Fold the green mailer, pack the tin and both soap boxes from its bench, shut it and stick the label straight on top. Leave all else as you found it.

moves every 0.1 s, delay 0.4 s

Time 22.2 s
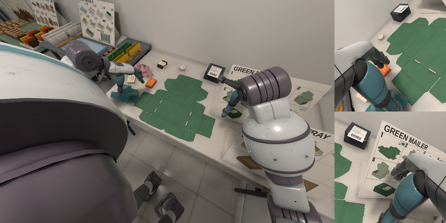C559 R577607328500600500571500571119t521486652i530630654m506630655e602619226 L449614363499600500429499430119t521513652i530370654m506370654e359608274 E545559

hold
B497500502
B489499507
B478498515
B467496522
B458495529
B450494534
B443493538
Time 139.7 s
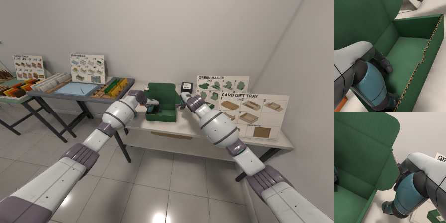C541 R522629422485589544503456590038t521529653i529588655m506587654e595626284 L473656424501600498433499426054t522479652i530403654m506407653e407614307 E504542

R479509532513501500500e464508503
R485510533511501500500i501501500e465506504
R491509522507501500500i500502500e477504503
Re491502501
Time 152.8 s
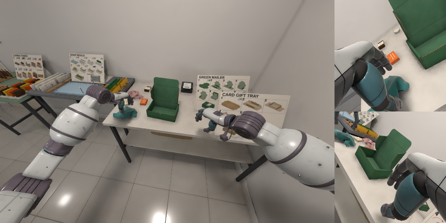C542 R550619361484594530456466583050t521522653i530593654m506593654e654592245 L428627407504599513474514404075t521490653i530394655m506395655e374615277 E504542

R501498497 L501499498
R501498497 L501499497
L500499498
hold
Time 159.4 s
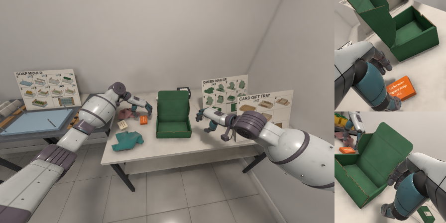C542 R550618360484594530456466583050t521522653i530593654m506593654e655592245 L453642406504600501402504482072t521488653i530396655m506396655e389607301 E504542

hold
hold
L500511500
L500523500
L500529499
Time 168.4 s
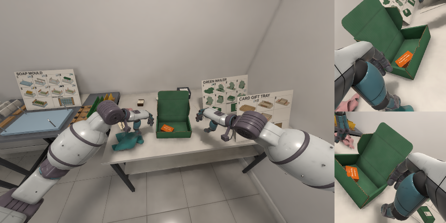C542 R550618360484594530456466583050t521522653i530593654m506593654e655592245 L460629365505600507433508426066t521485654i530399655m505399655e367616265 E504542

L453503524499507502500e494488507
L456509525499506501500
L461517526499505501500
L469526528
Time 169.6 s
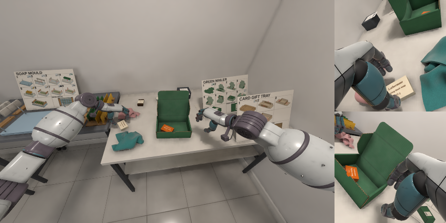C542 R550618360484594530456466583050t521522653i530593654m506593654e655591245 L416643391503600502420504441066t521485654i530399655m505399655e362607271 E504542

L500523500
L500528500
L499524501
L500515500
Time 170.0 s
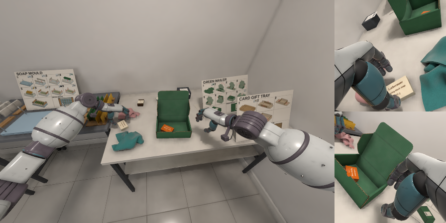C542 R550618360484594530456466583050t521522653i530593654m506593654e655591245 L416643392503600503420504441066t521485654i530399655m505399655e363608271 E504542

hold
L500500500
hold
Lt500497500i500502500m500502500
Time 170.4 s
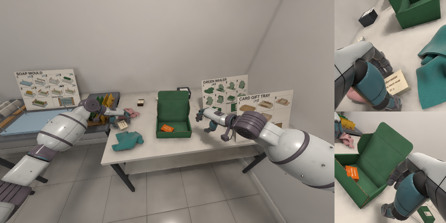C542 R550618360484594530456466583050t521522653i530593654m506593654e655592245 L416654392503600502420504441066t521485654i530399655m505399655e365611270 E504542

Lt500494500i500505500m500506500
Lt500491500i500508500m500509500
Lt500489500i500510500m500510500
Lt500501500i500506500m500506500
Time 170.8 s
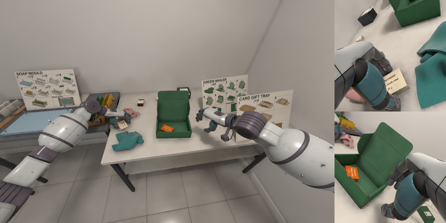C542 R550618360484594530456466583050t521522653i530593654m506593654e655592245 L416655392503600502420504441065t521484654i530399655m505399655e365611270 E504542

Lt500498499i500503499m500502499
Lt501490498i500506498m501503498
Lt502480497i500509498m501504498
Lt502480496i500511498
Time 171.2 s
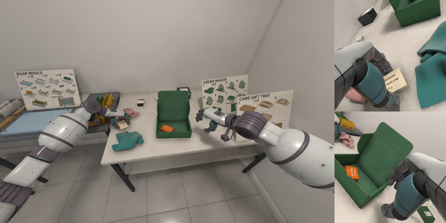C542 R550618360484594530456466583050t521522653i530593654m506593654e654592245 L416655392503600502420504441051t521479654i530407655m505408655e365611270 E504542

Lt501480496i500512498m500507498
Lm500507499
Lt501481497
hold
hold
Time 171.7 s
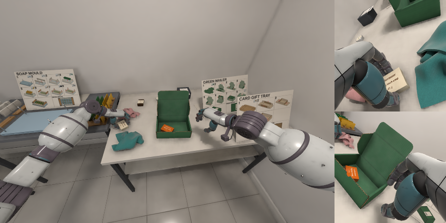C542 R550618360484594530456466583050t521522653i530593654m506593654e655592245 L416655392503600502420504441049t522477653i530408654m506408654e365611270 E504542

hold
hold
L500499500
hold
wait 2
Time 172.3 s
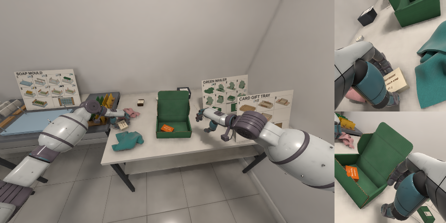C542 R550618360484594530456466583050t521522653i530593654m506593654e655592245 L416655392503600502420504441049t521477653i530408654m506408655e365611270 E504542

L501478498
L503457496
L510450490
L519458482499499500500
L529469477500498499500
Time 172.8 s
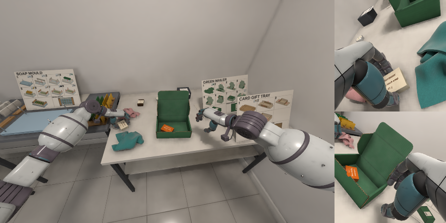C542 R550618360484594530456466583050t521522653i530593654m506593654e655592245 L416651391503600502420504441049t521477653i530408654m506408655e364610270 E504542

L537479475500496499500
L542489476500495499500
L545495477501494498500
L547499477501493498500
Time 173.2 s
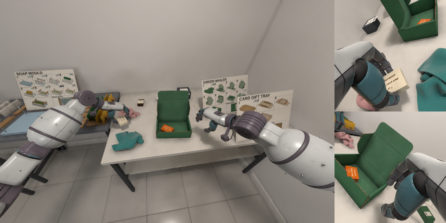C542 R550618360484594530456466583050t521522653i530593654m506593654e654592245 L424633385503600503421504439049t521477653i530408654m506408655e360606269 E504542

L546498478501493498500
L546498478501493498500
L546499477501493498500
L547499477501494498500
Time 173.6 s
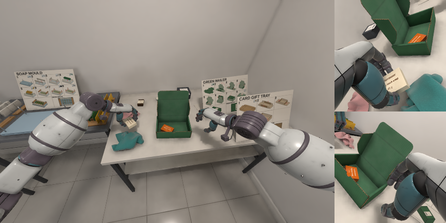C542 R550618360484594530456466583050t521522653i530593654m506593654e655592245 L443630375504600505427506432049t521477653i530408654m506408655e362610266 E504542

L547499479501494499500
L548499487501493499500
L549500497500492499500
L547502512499492500500
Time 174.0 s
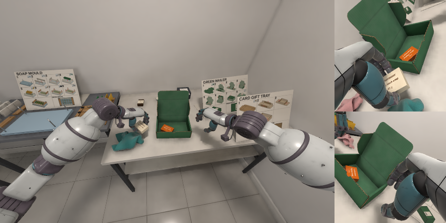C542 R550618360484594530456466583050t521522653i530593654m506593654e655592245 L464630365506600507435509425049t521477653i530408654m506408655e370618266 E504542

L543503525499492501500
L540504532499492501500
L536503532499493501500
L522501520
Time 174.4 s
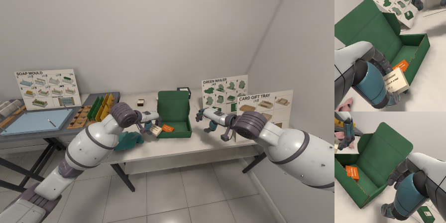C542 R550618360484594530456466583050t521522653i530593654m506593654e655592245 L484630364506600507445509417049t521477653i530408654m506408655e387627274 E504542

L507500506
L499500500501500500500
hold
hold
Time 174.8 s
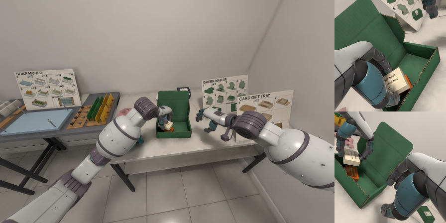C542 R550618360484594530456466583050t521522653i530593654m506593654e654592245 L499631375503600505453506412049t521477653i530408654m506408655e404629286 E504542

hold
L500501500
L500501500
L500500500500499500500
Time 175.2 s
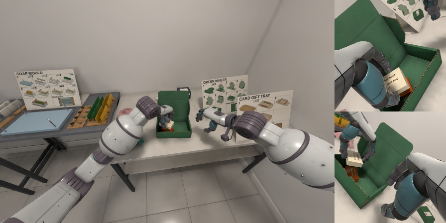C542 R550618360484594530456466583050t521522653i530593654m506593654e655592245 L499631376503600506453507412049t521477653i530408654m506408655e404630286 E504542

hold
hold
hold
L502513511499500501500
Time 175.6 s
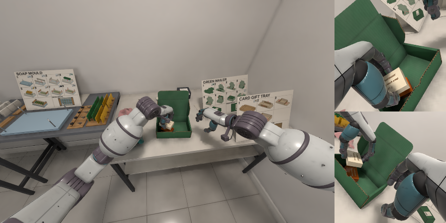C542 R550618360484594530456466583050t521522653i530593654m506593654e655592245 L499632376503600506453507412049t521477653i530408654m506408655e404630286 E504542

L503526521
L502529518498500501500t503481497m500507498
L501524509
L500521502
L500520499500500500500
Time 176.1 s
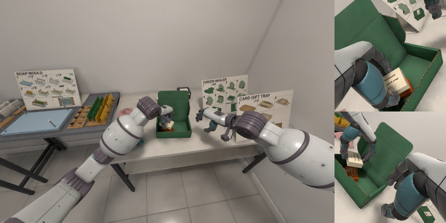C541 R550618360484594530456466583050t521522653i530593654m506593654e655592245 L500635379503600505453506412049t521477653i530408654m506408655e406630287 E504542

L500513499
hold
Lt501480496
hold
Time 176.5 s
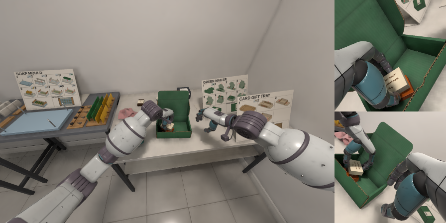C542 R550618360484594530456466583050t521522653i530593654m506593654e654592245 L500646382502600503453504412049t523477653i530408654m506408654e407632284 E504542

hold
hold
hold
L499499500
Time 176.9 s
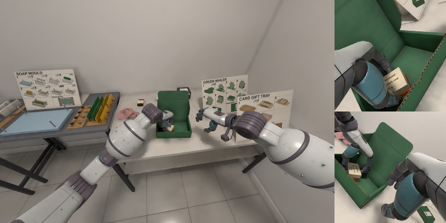C542 R550618360484594530456466583050t521522653i530593654m506593654e655592245 L500648382502600504453504412049t522477653i530408654m506408654e407632284 E504542

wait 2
Lt500481496
hold
Lt500490499i500506499m500503499
Lt501500500i500499500m500501500
Lt501500500m500499500
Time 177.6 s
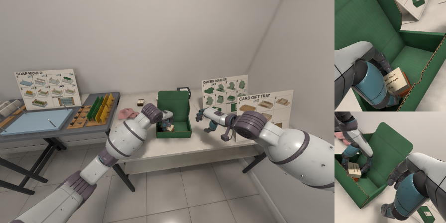C542 R550618360484594530456466583050t521522653i530593654m506593654e655592245 L500648382502600503453504412049t522477653i530408654m506408654e407632284 E504542

Lt501500500i500499500
Lt500501500m500499500
Li500499500m500499500
Lt500504500i500495500m500495500
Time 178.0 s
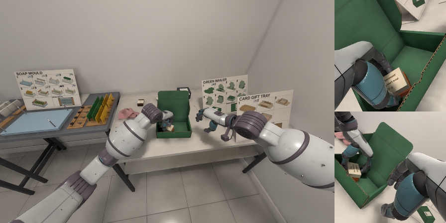C542 R550618360484594530456466583050t521522653i530593654m506593654e655592245 L500648382502600503453504412052t522479653i530407654m506407655e407632284 E504542

Lt499504500
Lt499502500i500497500
hold
hold
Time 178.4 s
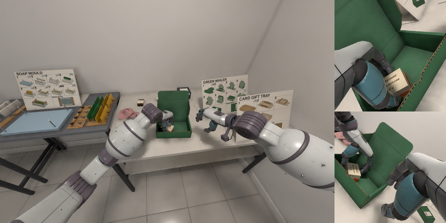C542 R550618360484594530456466583050t521522653i530593654m506593654e655592245 L500648382502600504453504412056t522481653i530405654m506405655e407632284 E504542

hold
L500478497t500503500i500497500m500497500
L498458491501500499500i500496500m500496500
L492457479503501498500t500503500
L484471466503502499500
L473482462502504499500
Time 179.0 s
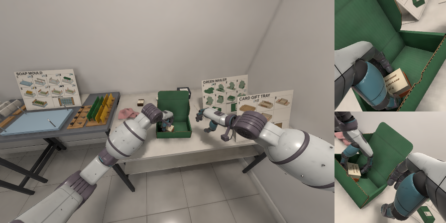C542 R550618360484594530456466583050t521522653i530593654m506593654e655592245 L500647382502600503453504412061t522483653i530402654m506401655e407632285 E504542

L464489464501506499500
L457495472501507499500
L453498481500506499500
L451500497499502500500
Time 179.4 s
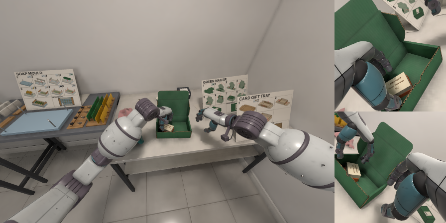C542 R550618360484594530456466583050t521522653i530593654m506593654e654591245 L495631371504600508451509413068t522486653i530398654m506398655e397630280 E504542

L451500513499498500500
L455501525499495500500
L459501532500493500500
L466502539500493500500
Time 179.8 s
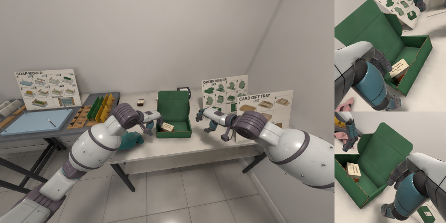C542 R550618360484594530456466583050t521522653i530593654m506593654e655591245 L476629361506599509444511418068t522486653i530398654m506398655e378625267 E504542

L474502545500493500500
L483501549501494501500
L491501551501494501500
L496502552501494500500
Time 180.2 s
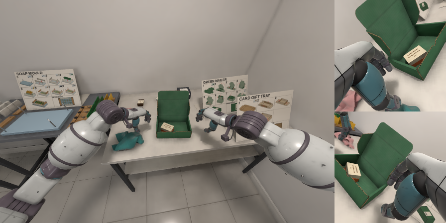C542 R550618360484594530456466583050t521522653i530593654m506593654e655592245 L457629372506599509451511413068t522486653i530398654m506398655e372620267 E504542

L498502553502495500500
L499502553502495500500
L499501552502494500500
L501502552502495501500
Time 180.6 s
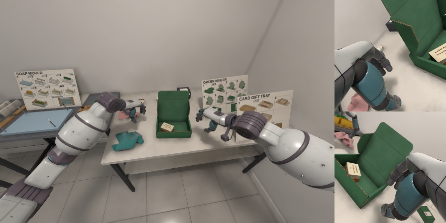C542 R550618360484594530456466583050t521522653i530593654m506593654e655592245 L450630394505599509459510409068t522486653i530398654m506398655e379619279 E504542

L504503552501495501500
L508504552501495500500
L513505551502497500500
L519506549502498501500
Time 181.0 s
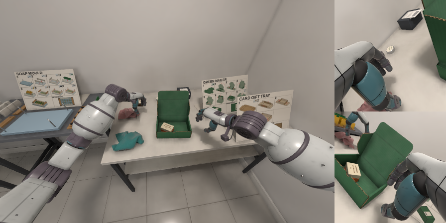C542 R550618360484594530456466583050t521522653i530593654m506593654e655592245 L450631417505599510466511407068t522486653i530398654m506398655e390616293 E504542

L524507547502498501500
L528508544
L530509543502499501500
L532509543
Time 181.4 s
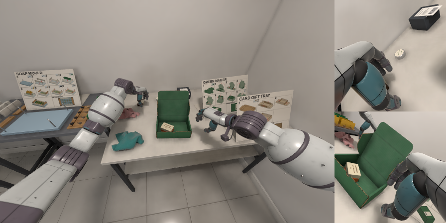C542 R550618360484594530456466583050t521522653i530593654m506593654e654592245 L453633439504599510471511405068t522486653i530398654m506398655e405609308 E504542

L531509541
L527507534
L522505528
L518505525
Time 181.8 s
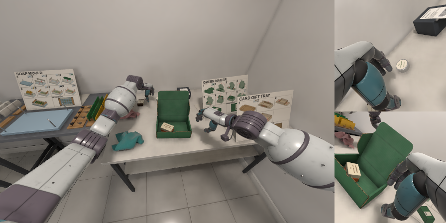C542 R550618360484594530456466583050t521522653i530593654m506593654e654592245 L465637458504599510473511404068t522486653i530398654m506398655e425599322 E504542

L514503519502499501500
hold
hold
hold
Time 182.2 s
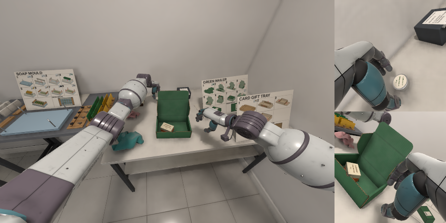C542 R550618360484594530456466583050t521522653i530593654m506593654e654592245 L475640472504599510473511404068t522486653i530398654m506398655e443582333 E504542

hold
hold
L502500501
L502500501
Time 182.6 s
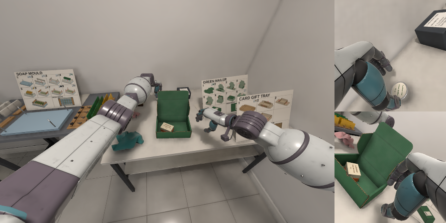C542 R550618360484594530456466583050t521522653i530593654m506593654e654592245 L478641476503599512473512404068t522486653i530398654m506398655e447578334 E504542

hold
hold
R500501500 L500502500
R500508499e497514498 L500510499499500500500e501511500
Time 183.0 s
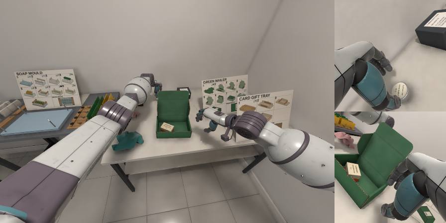C542 R550618360484594530456466583050t521522653i530593654m506593654e654592245 L478641476503599512473512404068t522486653i530398654m506398655e447578334 E504542

R500518499499500500500e493531497 L500521498e500528499
R499526499e491541497 L500530498e499539498
R500524501e492540496 L500525502e500536499
R500522501e493537497 L500520502e501533500
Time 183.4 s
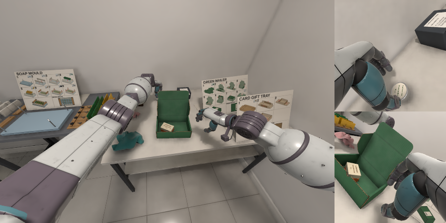C542 R550618360484594530456466583050t521522653i530593654m506593654e654593244 L478641476503599512473512404068t522486653i530398654m506398655e448578334 E504542

R500517500e494534499 L500514501e500533499
R500508501501500500500e494529501 L500504501501500500500e499529499
Re495517501 L500501501e501516499
R500499502 L500501502
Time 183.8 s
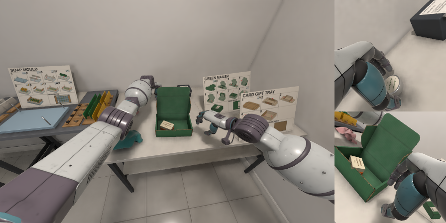C542 R550619356484594529456467583050t521522653i530593654m506593654e650600239 L478644471503599511473511404068t522486653i530398654m506398655e448584330 E504542

hold
hold
hold
L501502501497500501500t500496500i500503500m500503500
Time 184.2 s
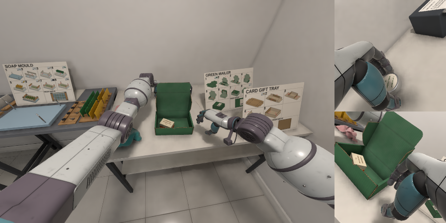C542 R550615355484594530456466583050t521522653i530593654m506593654e649602238 L478638471503599511473512404068t522486653i530398654m506398655e448585329 E504542

L502502502495500501500t500493500i500506500m500507500
L502502501496500501500t500490500i500509500m500509500
L500501500t500489500i500511500m500510500
Lt500497500i500505500m500505500
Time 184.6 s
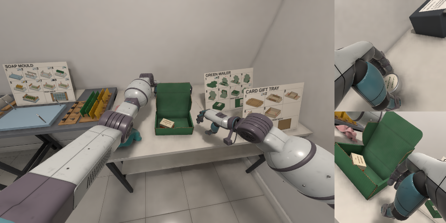C542 R550616355484594530456466583050t521522653i530593654m506593654e649602238 L478639471503600510473510404067t522485653i530398654m506398655e449583330 E504542

Lt500502500i500499500m500501500
Lt500494499i500503500m500502499
Lt501486497i500508498m500504498
Lt501481496i499512498m500506498
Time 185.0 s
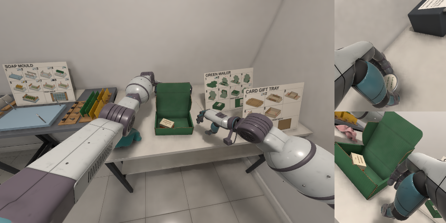C542 R550616355484594530456466583050t521522653i530593654m506593654e648602238 L479639471502600506473506404049t522477654i530408655m506407655e451578332 E504542

hold
Lt501482497i500512498m500508498
Li500512498
hold
hold
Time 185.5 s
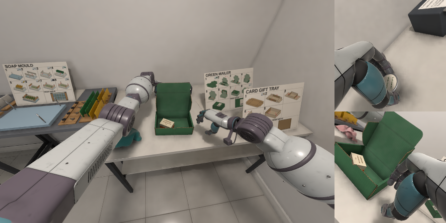C542 R550616355484594530456466583050t521522653i530593654m506593654e648602238 L478639471502600506473506404047t522476653i530409654m505408654e451578331 E504542

hold
hold
L499500500
hold
L499500500
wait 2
